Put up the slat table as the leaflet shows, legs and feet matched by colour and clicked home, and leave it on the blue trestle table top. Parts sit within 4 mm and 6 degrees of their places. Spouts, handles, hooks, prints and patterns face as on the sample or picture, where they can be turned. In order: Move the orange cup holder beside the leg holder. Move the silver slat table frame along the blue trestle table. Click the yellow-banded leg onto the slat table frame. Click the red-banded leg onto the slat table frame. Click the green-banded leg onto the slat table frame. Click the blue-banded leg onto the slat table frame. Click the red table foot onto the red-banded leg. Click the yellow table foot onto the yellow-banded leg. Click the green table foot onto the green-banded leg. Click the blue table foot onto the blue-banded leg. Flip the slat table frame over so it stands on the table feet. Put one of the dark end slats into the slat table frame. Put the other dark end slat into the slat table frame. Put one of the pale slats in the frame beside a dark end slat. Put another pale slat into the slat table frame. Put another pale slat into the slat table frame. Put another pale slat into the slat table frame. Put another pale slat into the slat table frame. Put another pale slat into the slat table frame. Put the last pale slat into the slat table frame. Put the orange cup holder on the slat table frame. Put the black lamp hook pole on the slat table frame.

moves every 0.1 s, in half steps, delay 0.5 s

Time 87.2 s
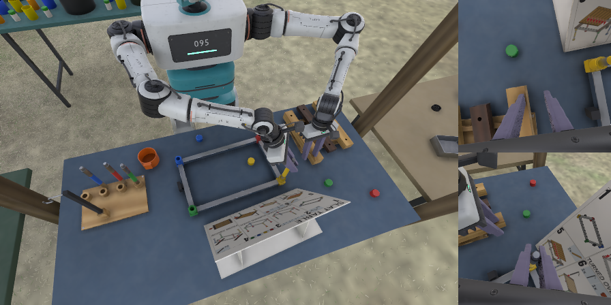C560 R566678335556582487477500403015e455613354 L592702360507598480405500468040e612612440

R500500500500500502500
hold
hold
hold
R500498500
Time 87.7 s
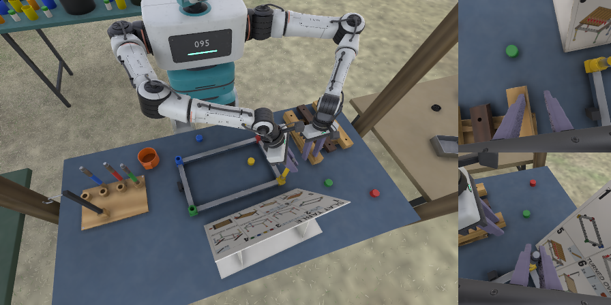C560 R566678335555582487477500403015e455613354 L592702360506598480405500468040e612612440

R500488500
R500476502
R500462500
R500450500
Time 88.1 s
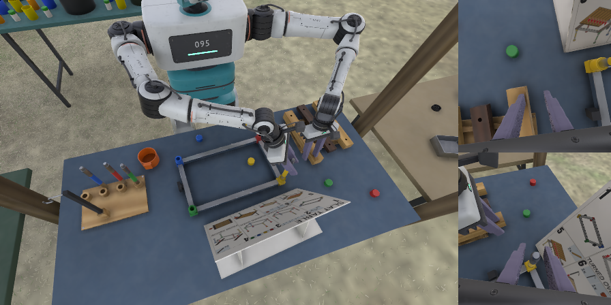C560 R566678335555583487477500403038e455613354 L592702360506598480405500468040e612612440

R500436500
R496432500e494458503
R470446499500496502500
R440464500500490502500
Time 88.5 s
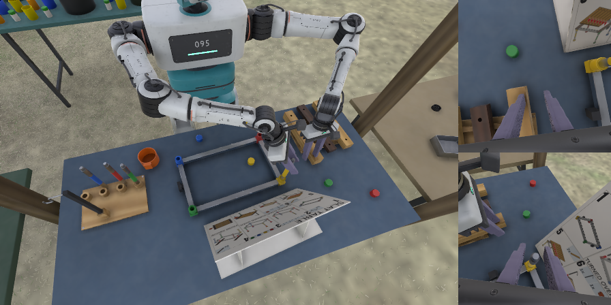C560 R566675335555583487477500403038e455612354 L592702360506598480405500468040e612612440

R414480500502486502500
R400492499502486504500
R394500502502486504500e401496475
R392504502500484504500
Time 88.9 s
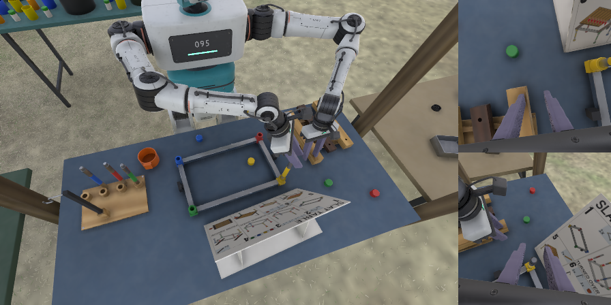C560 R565662335555583487477500403038e454605355 L592702360506598480405500468040e612612440

R392504500500484504500
R394506502502484504500
R394506502503484506500e408510502
R394506500501484506500e409504510
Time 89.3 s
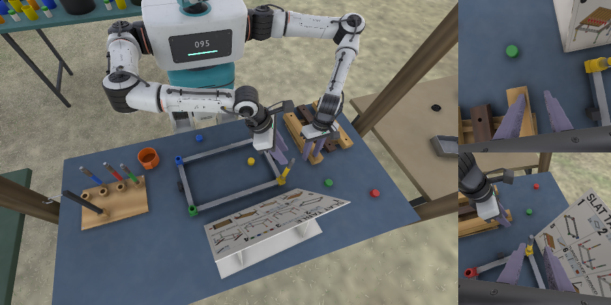C560 R548657335554584492486500401038e437602349 L592702360506598480405500468040e612612441

R392506500500486504500
R392506500500486504500
R394504500501484506500
R394504502501484506500
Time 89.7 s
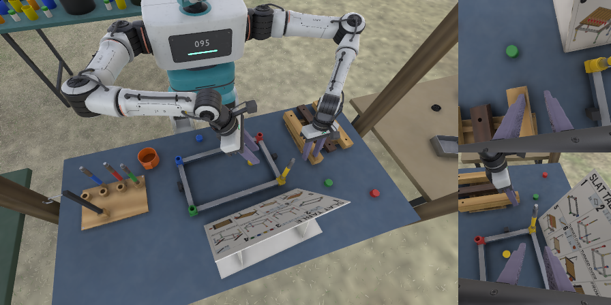C560 R525657335553585498497499400038e414603346 L592702360506598480405500468040e612612440

R392506500500484504500e421508537
R392504500500486504500e425508541
R394502500500486504500e434510542
R394504500501484506500e440506544
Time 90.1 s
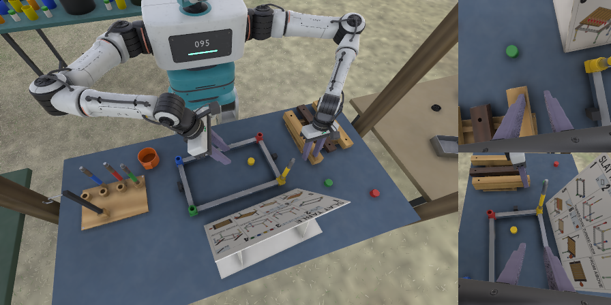C560 R501658335551586503508499400038e394605350 L592702360506598480405500468040e612612440

R394504500501484506500e444506545
R394504500500486504500e446506549
R394504500500486504500
R393504498498486504500
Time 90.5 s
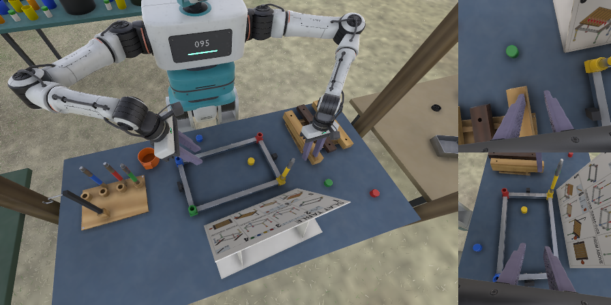C560 R477658336548587508519499402038e376608358 L592702360506598480405500468040e612612440

R393504498498484504500
R394504500500484504500
R394504500500486504500
R393506498499486506500
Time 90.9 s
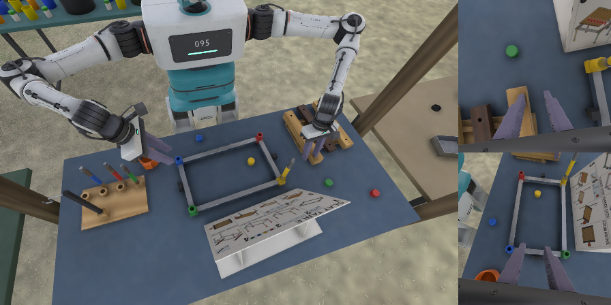C560 R454659336544589513530499405038e363609369 L592702360506598480405500468040e612612440

R399508497499486506500
R409510498498486504500
R432514500498490502500
R456516500498494502500
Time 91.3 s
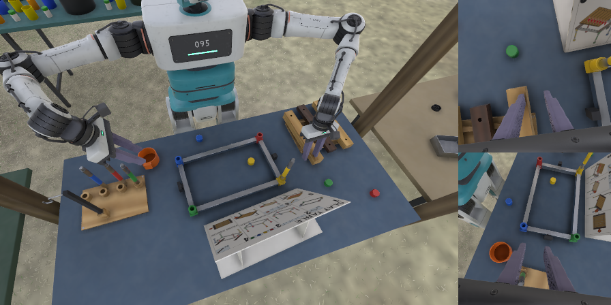C560 R430660336541590518541499409038e354611379 L592702360506598480405500468040e612612440

R480510500
R494504499
hold
hold
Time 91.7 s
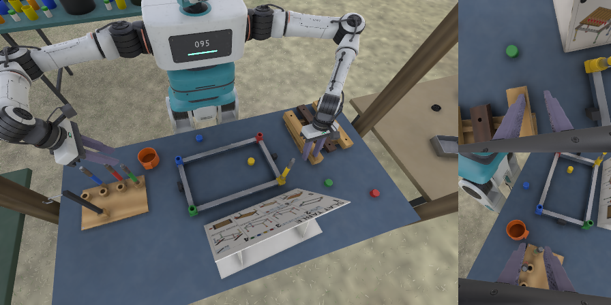C560 R408661336536591521550500413038e349613387 L592702360506598480405500468040e612612440

hold
hold
R502516500
R502534500
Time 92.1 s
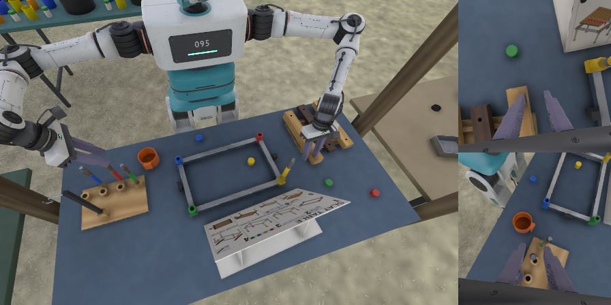C560 R402663336535591521552499415038e348613389 L592702360506598480405500468040e612612440

R500552500
R500560500
R500562500
R500558500500500500500
R500544500e500500496
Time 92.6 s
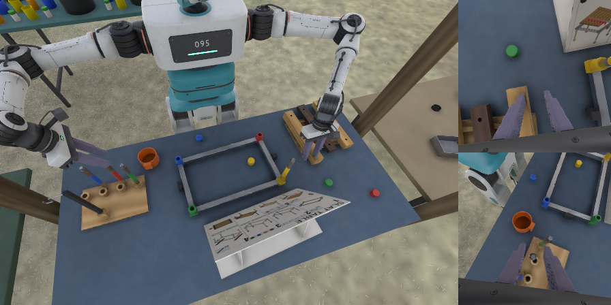C560 R403666336535591521552500415038e348613389 L592702360506598480405500468040e612612440

R500530500e500498496
R500514498e502500498
hold
hold
